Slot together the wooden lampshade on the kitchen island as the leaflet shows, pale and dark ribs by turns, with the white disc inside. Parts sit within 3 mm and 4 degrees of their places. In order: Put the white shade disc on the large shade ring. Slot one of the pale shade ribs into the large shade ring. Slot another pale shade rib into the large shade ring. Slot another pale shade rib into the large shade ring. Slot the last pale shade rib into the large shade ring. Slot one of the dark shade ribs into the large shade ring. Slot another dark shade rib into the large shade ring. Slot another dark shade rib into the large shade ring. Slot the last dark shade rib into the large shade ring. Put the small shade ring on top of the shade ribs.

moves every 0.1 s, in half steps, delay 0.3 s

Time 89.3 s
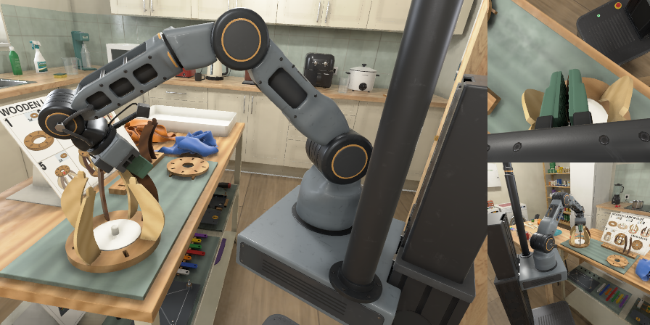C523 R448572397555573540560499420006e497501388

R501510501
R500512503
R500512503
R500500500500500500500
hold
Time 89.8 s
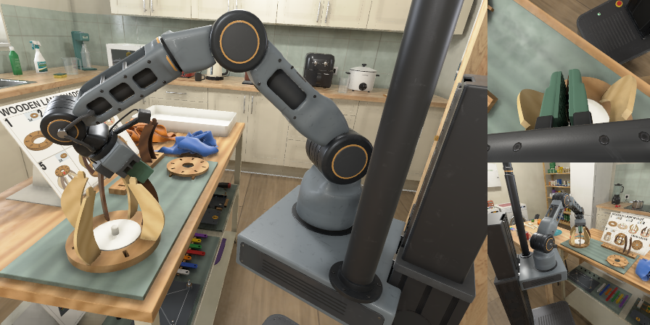C523 R448575397554574541560500420006e496502387

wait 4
R501500501500500500520
hold
R500500503501500499500
hold
hold
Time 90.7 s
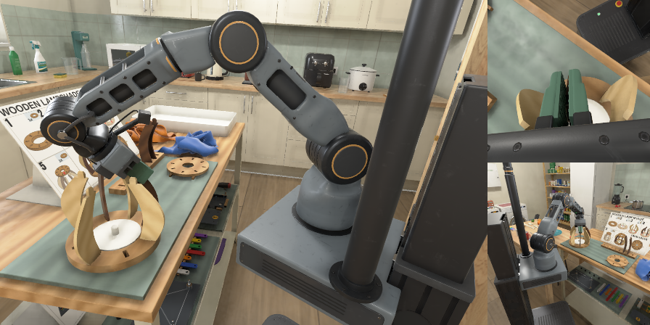C523 R448575397554574540560500420006e496502387

hold
hold
hold
hold
R500470500
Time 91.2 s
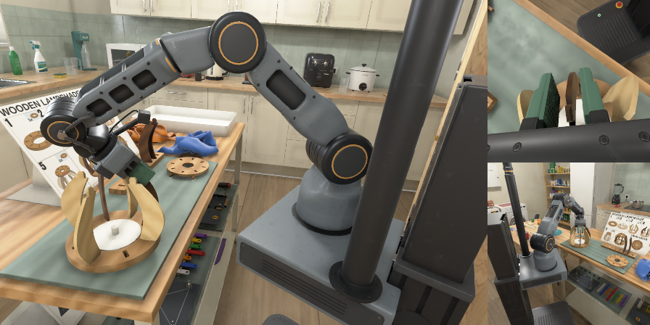C523 R448575397555573541560500420026e496502387

R500440503500498500500
R496436520500488503500
R493454541500476500500
R490476555500468500500
R489492560500462500500
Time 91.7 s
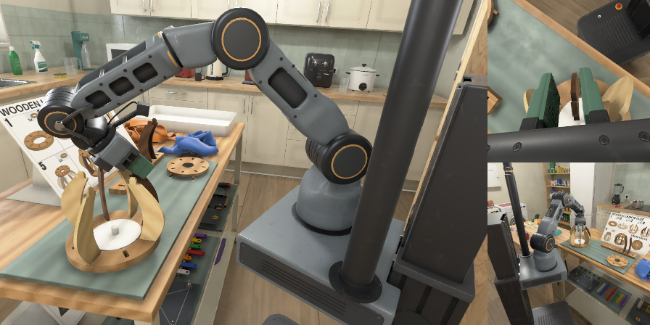C523 R447571397555573541560500420026e498500388

R489502560500460500500
R488504562500460500500
R488504559500462500500
R487504557500462500500
R485504556499460501500
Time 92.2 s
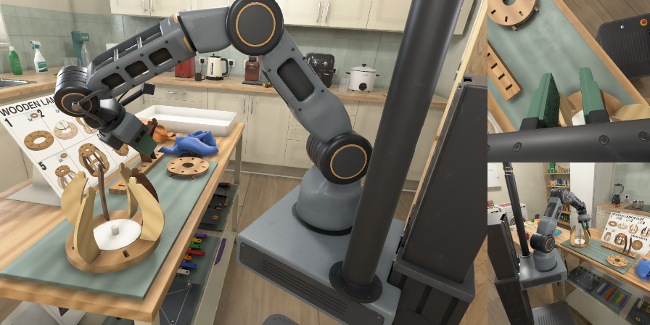C523 R445563411540574555581500442026e503494391

R485502559499460501500
R485500556500460500500
R486500553500462500500
R484500551499462501500
R486498553499460501500
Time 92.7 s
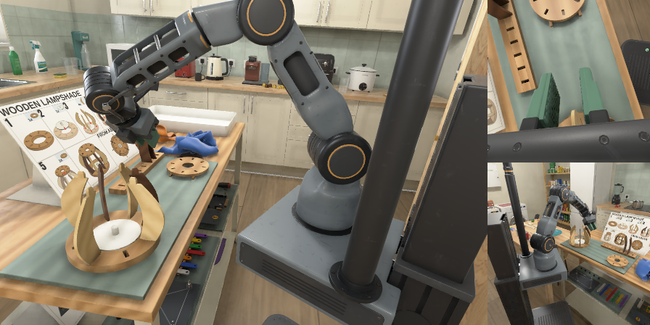C523 R441564427518574565597500474026e508490395

R484496551500460500500
R483494550500462500500
R483496550499462501500
R483494547500462503500
R485494546501462501500
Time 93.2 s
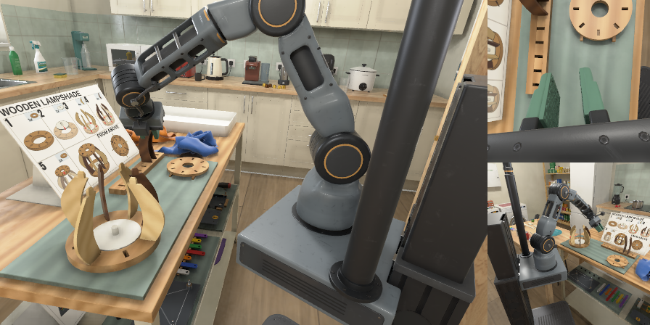C523 R437564441494574567599500510026e514486400

R483494544504462502500
R482492543510464505500
R483492542514466509500
R482494540515466511500
R482494537512466511500
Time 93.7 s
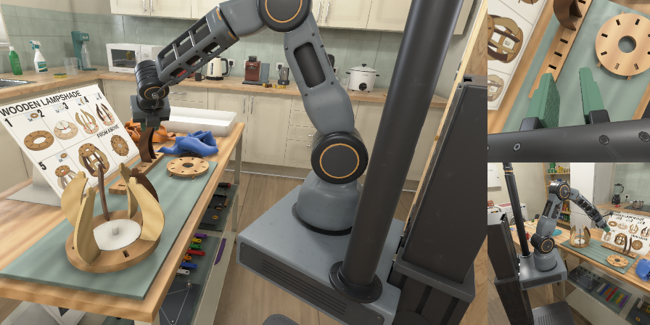C523 R433563453472574562591500541026e519484405

R482494537508464509500
R482494537507462507500
R481496536504462504500
R479496537501462501500
R479496537499462501500
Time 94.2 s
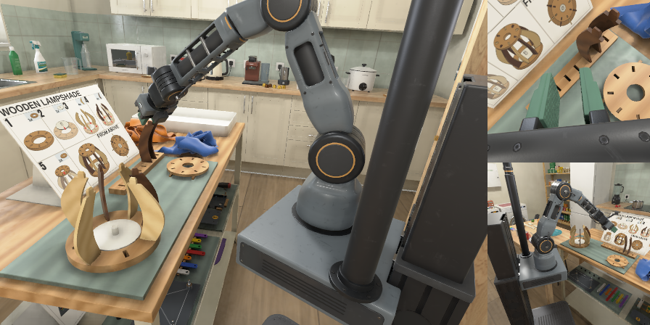C523 R428561465445563555571500571026e521484410

R479498537497462497500
R479498537496462493500
R481504539495464488500
R481508541497466484500
R482516540496470480500
